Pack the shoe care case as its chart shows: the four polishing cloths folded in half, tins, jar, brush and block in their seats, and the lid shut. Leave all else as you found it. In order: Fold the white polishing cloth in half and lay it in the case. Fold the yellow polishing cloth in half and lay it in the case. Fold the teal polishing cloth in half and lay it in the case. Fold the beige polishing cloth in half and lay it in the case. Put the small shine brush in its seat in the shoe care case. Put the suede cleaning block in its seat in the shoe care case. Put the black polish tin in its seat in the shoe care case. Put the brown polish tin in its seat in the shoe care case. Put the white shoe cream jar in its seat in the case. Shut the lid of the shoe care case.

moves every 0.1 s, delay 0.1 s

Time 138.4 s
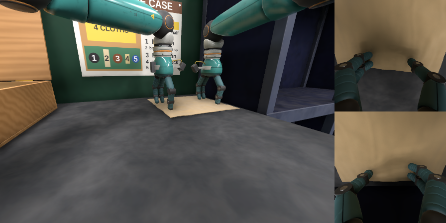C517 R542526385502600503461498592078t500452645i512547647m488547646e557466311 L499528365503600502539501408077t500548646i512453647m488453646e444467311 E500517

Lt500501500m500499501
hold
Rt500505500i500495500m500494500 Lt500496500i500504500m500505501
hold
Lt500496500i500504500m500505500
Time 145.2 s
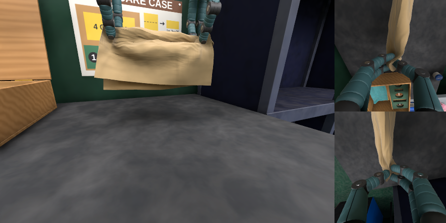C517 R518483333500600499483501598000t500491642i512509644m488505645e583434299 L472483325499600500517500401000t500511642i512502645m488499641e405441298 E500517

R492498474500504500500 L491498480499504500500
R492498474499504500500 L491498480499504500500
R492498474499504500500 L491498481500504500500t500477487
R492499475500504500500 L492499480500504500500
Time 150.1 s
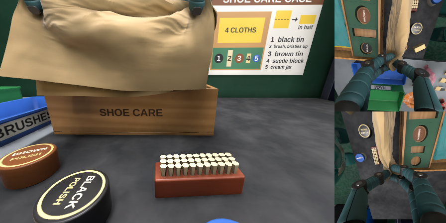C517 R508481299500600499500501600000t500491642i512509644m488505645e582424294 L461482300500600500500500400000t500510642i512502645m488499641e389439286 E500517

R500504508501500500500 L499504508
R499506512 L499506513501500500500
R498507515501500500500 L499507516
R499508518502500500500 L498508518501500500500
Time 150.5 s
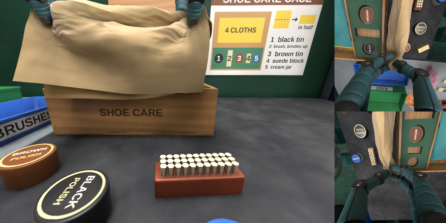C517 R508483303500600500501500600000t500491642i512509644m488505645e582425295 L461484304500600501500501400000t500510642i512502645m488499641e389440287 E500517

R499509520 L498509520502500500500
R499509520502501500500 L499509520502501500500
R499509521 L499508520502501500500
R500508520502500500500 L499508520
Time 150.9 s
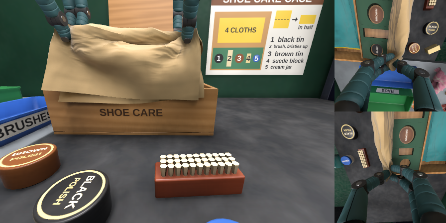C517 R507487312500600502501498600000t500491642i512509644m488505645e581428297 L461487313500600503499503400000t500510642i512502645m488499641e390443289 E500517

R500508520502500500500 L499508520502500500500
R500507521503500500500e496502502 L499507520e503502503
R500507521503500500500 L499507520502500500500
R500506520503500500500 L500506520503500500500
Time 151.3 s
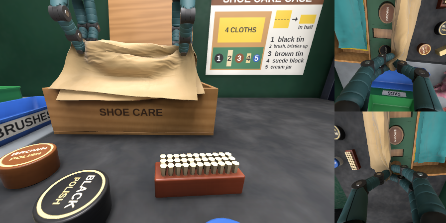C517 R507490321500600505501495600000t500491642i512509644m488505645e579431299 L460490322500600505499505400000t500510642i512502645m488499641e391445291 E500517

R501506520503500500500 L500506521504500500500
R501505521503500500500 L499506521503500500500
R500505521503500500500 L499506520503500500500
R500506521504500500500m500478488 L500506520504500500500
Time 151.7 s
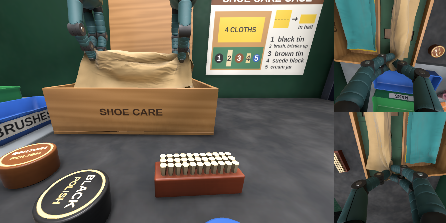C517 R507493331500600509501491600000t500491642i512509644m488505645e578433301 L461493331500600509499509400000t500510642i512502645m488499641e393447293 E500517

R500506521504500500500 L500506521504500500500
R500506521503500500500 L500506520503500500500
R501506521503500500500 L500507520503500500500
R501507520504500500500e496502502 L499507520504500500500
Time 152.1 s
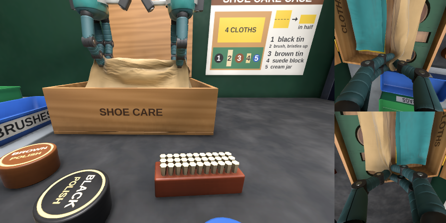C517 R507496340500599514501486599000t500491642i512509644m488504645e576436302 L461496340500599514499514401000t500510642i512502645m488499641e395449295 E500517

R500508520504500500500 L499508519504500500500
R500508519504500500500 L500509518504500500500
R501510520504500500500 L500511518504500500500
R501510520504500500500 L499511518504500501500
